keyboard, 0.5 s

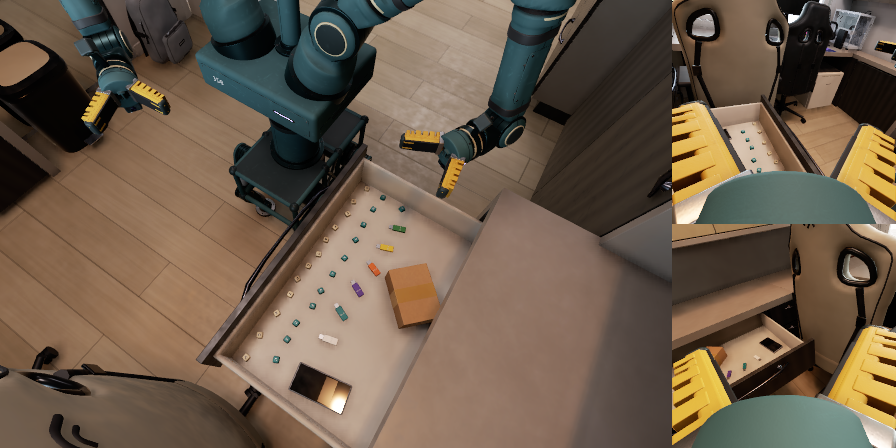R -369 521 455, 41 7 -91, -91 0 -41, 87. L 178 540 374, -87 7 -48, -49 -1 87, 87. Camera 974, 3 90 42, 100 -4 0

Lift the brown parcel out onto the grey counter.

R> f20 L> f20
